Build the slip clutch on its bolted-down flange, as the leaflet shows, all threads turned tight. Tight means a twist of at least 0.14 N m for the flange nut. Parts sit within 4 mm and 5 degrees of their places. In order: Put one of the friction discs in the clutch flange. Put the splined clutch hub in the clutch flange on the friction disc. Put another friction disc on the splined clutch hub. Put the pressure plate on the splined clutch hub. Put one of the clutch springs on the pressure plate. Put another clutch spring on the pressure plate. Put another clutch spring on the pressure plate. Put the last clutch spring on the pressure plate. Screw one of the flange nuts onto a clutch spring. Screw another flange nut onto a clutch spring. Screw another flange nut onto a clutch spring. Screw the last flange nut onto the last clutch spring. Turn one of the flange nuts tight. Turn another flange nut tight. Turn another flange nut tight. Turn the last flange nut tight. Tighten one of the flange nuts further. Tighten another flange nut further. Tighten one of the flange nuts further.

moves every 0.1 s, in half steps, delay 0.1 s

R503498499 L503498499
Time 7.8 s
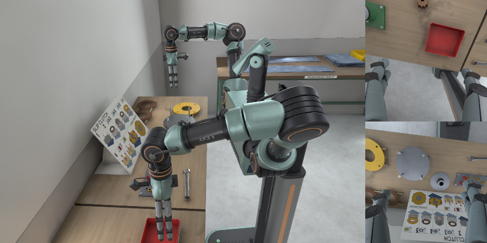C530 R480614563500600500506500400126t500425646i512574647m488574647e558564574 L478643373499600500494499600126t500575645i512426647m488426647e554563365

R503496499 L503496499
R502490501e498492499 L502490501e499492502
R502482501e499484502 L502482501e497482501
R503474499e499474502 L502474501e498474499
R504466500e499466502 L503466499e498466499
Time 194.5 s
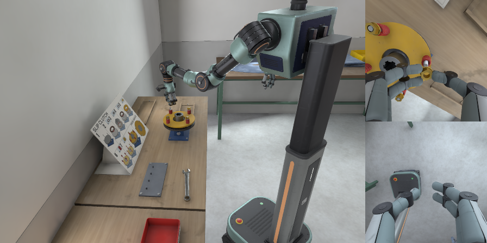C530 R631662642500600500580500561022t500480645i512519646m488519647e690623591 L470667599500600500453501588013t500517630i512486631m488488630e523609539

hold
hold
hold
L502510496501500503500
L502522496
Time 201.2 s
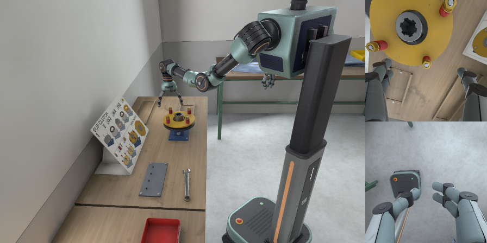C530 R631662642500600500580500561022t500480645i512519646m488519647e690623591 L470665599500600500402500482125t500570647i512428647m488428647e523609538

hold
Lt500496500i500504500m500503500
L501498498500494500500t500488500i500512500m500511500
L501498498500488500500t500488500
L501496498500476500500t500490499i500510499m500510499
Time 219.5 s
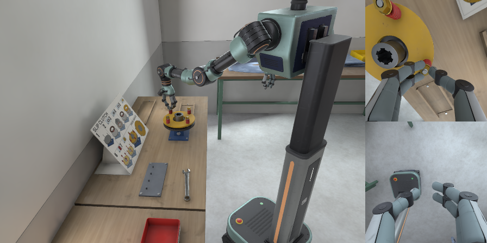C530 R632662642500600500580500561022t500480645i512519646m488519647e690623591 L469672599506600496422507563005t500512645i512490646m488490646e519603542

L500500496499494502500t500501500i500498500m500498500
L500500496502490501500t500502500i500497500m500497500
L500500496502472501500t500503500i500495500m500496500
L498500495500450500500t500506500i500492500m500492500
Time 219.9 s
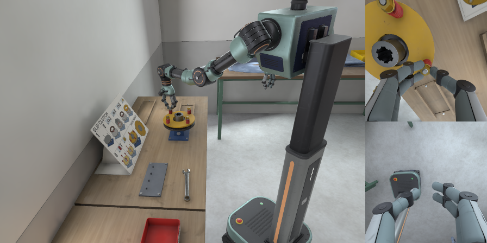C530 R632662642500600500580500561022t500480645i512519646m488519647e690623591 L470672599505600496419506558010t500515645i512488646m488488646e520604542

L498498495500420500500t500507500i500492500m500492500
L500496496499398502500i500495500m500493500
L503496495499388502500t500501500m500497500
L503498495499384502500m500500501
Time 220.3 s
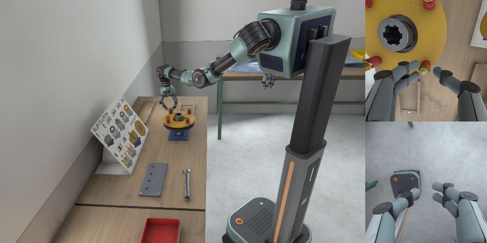C530 R631662642500600500580500561022t500480645i512519646m488519647e690623591 L469672598506600499400506500024t500522645i512481646m488480646e519605540

L503498495499382502500m500501500
L503498495502386501500
L505498496502382501500
L505498496500384500500
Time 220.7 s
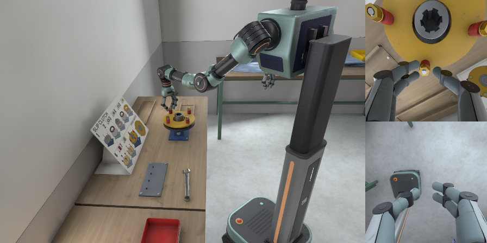C530 R631662642500600500580500561022t500480645i512519646m488519647e690623591 L470672598504600505435506424023t500521645i512481646m488480647e521609537

L504498497499384502500
L504498497499386502500
L505498498500384500500
L504498500500384500500
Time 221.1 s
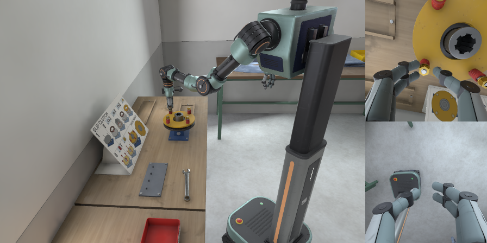C530 R631662642500600500580500561022t500480645i512519646m488519647e690623591 L470672598499600506513506401023t500521645i512481646m488480646e523612534

L504498502499382502500
L504498500499384502500
L504498500500382500500
L502498501500382500500
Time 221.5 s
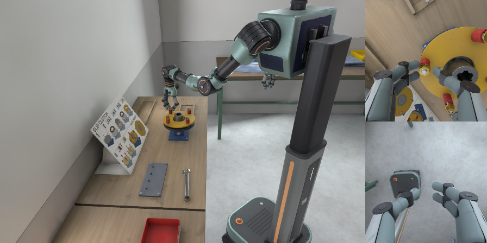C530 R631662642500600500580500561022t500480645i512519646m488519647e690623591 L471672598495600503584506445023t500521645i512481646m488480646e525613535

L501498503499384502500
L499498502499386502500
L500498500499384502500
L500496500499384502500
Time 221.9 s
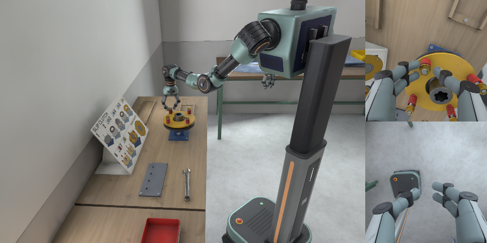C530 R631662642500600500580500561022t500480645i512519646m488519647e690623591 L470672599495600498596506527023t500521645i512481646m488480646e525611538

L500498500501384503500
L498498499501384503500
L498498499500382500500
L496496498500390500500
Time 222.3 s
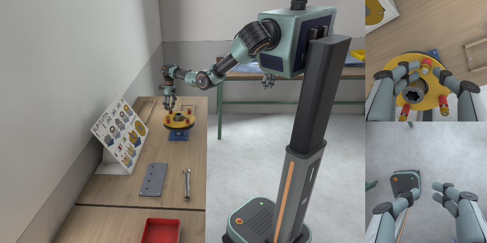C530 R631662642500600500580500561022t500480645i512519646m488519647e690623591 L470672599498600494543506590023t500521645i512481646m488480646e524608541

L497498496499430502500
L500498496499472502500
hold
hold
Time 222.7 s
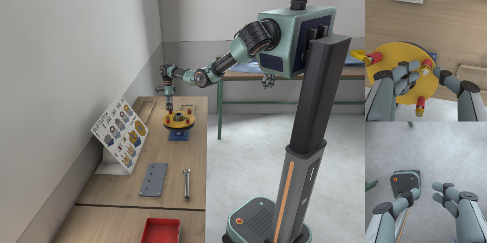C530 R631662642500600500580500561022t500480645i512519646m488519647e690623591 L470672599500600493502507600023t500521645i512481646m488480646e522605543

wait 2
L501498498t500496500i500504500m500505500
hold
Lt500496500i500504500
Lt500496500i500504500m500505500
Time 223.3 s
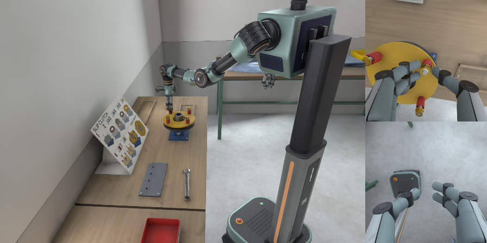C530 R631662642500600500580500561022t500480645i512519646m488519647e690623591 L470672599500600493502507600018t500518645i512483646m488483646e522605543

Lt500496500i500504500m500505500
Lt500501500i500504500m500505500
Li500504500m500499500
Li500504500
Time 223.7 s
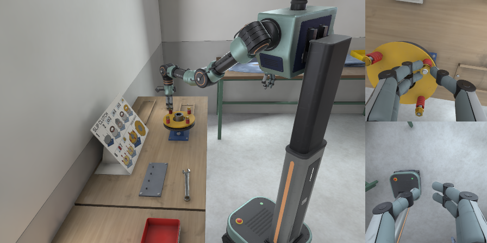C530 R631662642500600500580500561022t500480645i512519646m488519647e690623591 L470672599500600493502507600012t500516645i512487646m488487647e522605543

Li500505500
Li500505500
Lt500498499i500502499m500503499
Lt500495498i500503498m500505498
Li500503498
Lt500495499i500504498m500505499
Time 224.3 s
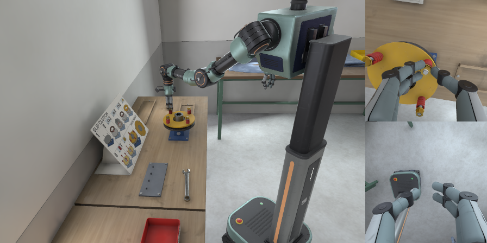C530 R631662642500600500580500561022t500480645i512519646m488519647e690623591 L470672599500600493502507600010t500516644i512490646m488487646e522605543

L503498499500504500500t500495499i500505498m500505499
L503498499500508500500t500494498m500506498
L503498499501512498500t500493498i500507498m500507498
L504500497501518498500t500493497m500507497
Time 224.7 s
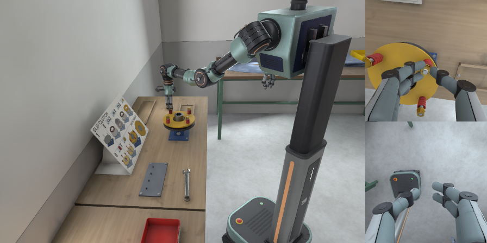C530 R631662642500600500580500561022t500480645i512519646m488519647e690623591 L470672599500600493506507600008t500514644i512491646m488488646e522605543

L504500497500532500500t500492497i500508497m500508497
L504500497500550500500t500491497i500508497m500509497
L504500497501574498500t500490496m500509497
L505500496501596498500t500489495i500509496m500509496
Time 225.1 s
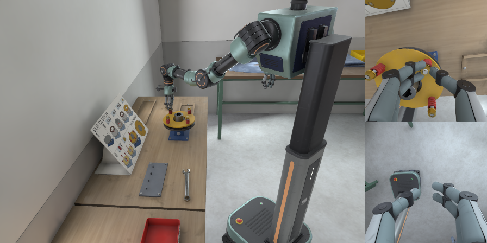C530 R631662642500600500580500561022t500480645i512519646m488519647e690623591 L470672599498600494534507594007t500514645i512491646m488489646e523606542

L505500496501608498500t500488495i500510496m500510496
L505500496501612498500t500487495i500511496m500511496
L505500494501614498500t500487494i500511495m500511495
L504500493501614498500
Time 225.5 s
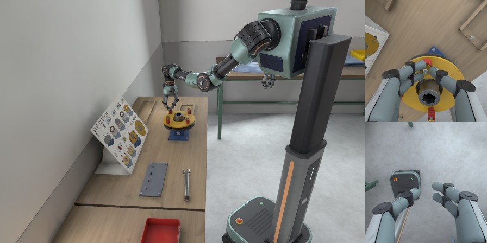C530 R631662642500600500580500561022t500480645i512519646m488519647e690623591 L470672599495600497591506542006t500513645i512491646m488489646e525609540

L504500493501614498500t500485493i500513494m500513494
L502500492499614497500
L502500492499612497500
L502500492500614500500
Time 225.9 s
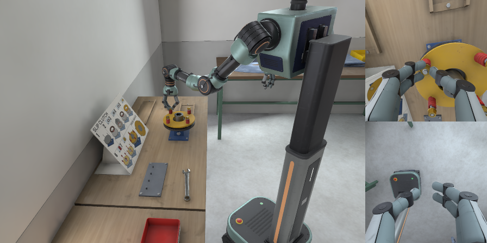C530 R631662642500600500580500561022t500480645i512519646m488519647e690623591 L470672599495600502592506462006t500513644i512491646m488489646e526612536

L500500491500616500500
L499500493499612497500
L499500493499612497500
L496500494498614499500
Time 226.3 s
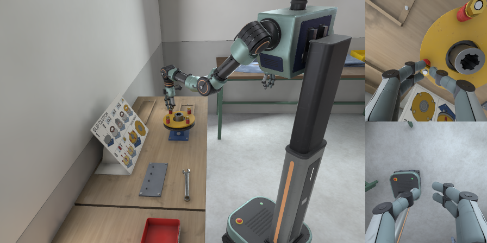C530 R631662642500600500580500561022t500480645i512519646m488519647e690623591 L470672598498600506533506406006t500513644i512491646m488490646e524613534

L496500494498612499500
L496500494500614500500
L497500496500614500500
L497500496500614500500
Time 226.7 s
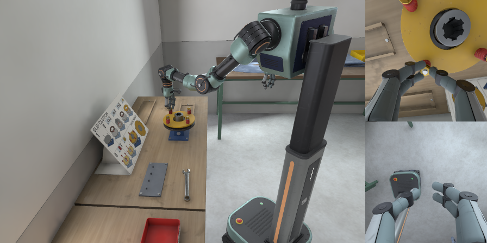C530 R632662642500600500580500561022t500480645i512519646m488519647e690623591 L470672598503600506452507412005t500513644i512491646m488490646e522611535

L496500498500612500500
L496500498500614500500t500486494i500512495m500512495
L498500499500612500500t500485493i500514494m500513495
L498500499500614500500
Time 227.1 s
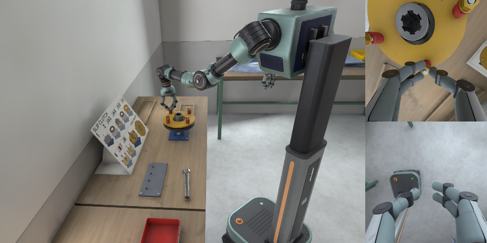C530 R632662642500600500580500561022t500480645i512519646m488519647e690623591 L470672598506600502403507475005t500513644i512491646m488490646e520607538

L500500500500616500500
L500500500502614501500
L501500498502588501500
L501500498500544500500
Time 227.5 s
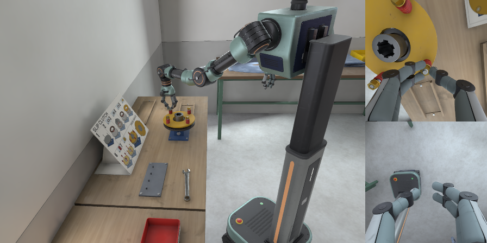C530 R632662642500600500580500561022t500480645i512519646m488519647e690623591 L470672599506600496416507553005t500513644i512491646m488490646e519604542

hold
L499500497
L499500497502500501500
Lt500486494i500512495m500511495
L499500497502498501500t500494497i500503498m500503498
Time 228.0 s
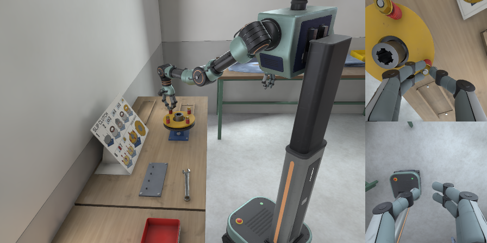C530 R632662642500600500580500561022t500480645i512519646m488519647e690623591 L470672599505600495422507562005t500513644i512491646m488490646e520603543

L499500497502496501500t500504500i500493500m500494500
L499500497500494500500t500507501i500490500m500491500
L500500496500482500500t500508501i500489501m500490501
L500498496500462500500t500505501i500491501m500491501
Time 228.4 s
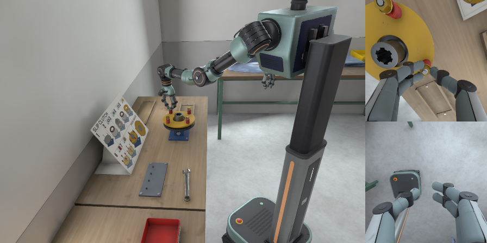C530 R631662642500600500580500561022t500480645i512519646m488519647e690623591 L469672599505600496421507561012t500516645i512487646m488487646e519603542

L500496496502436501500i500497500m500497500
L500496496501410503500t500500501
L503498495499392502500t500499500i500501500m500502500
L503498495500386500500
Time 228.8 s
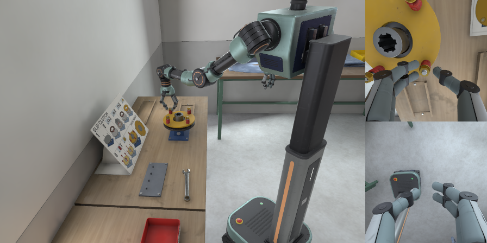C530 R631662642500600500580500561022t500480645i512519646m488519647e690623591 L469672598506600499402506521024t500521646i512480646m488479646e519605541

L503498495500384500500
L503498495499384502500
L503498495499386502500
L505498496500386500500
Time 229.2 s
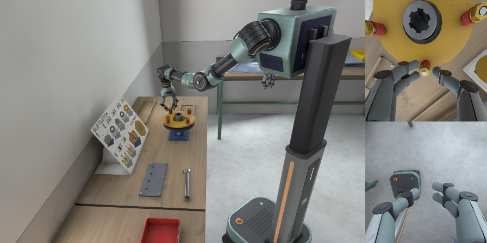C530 R631662642500600500580500561022t500480645i512519646m488519647e690623591 L469672598505600503420506441022t500520645i512480647m488481646e521608537

L505498496500386500500
L504498497499384502500
L504498500499384502500
L504498500499384502500
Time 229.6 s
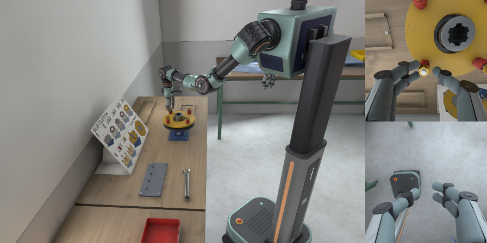C530 R631662642500600500580500561022t500480645i512519646m488519647e690623591 L470672598501600505489505401022t500520645i512480647m488481646e523611535

L505498498500384500500
L504498500502386501500
L504498500499386502500
L502498501499386502500
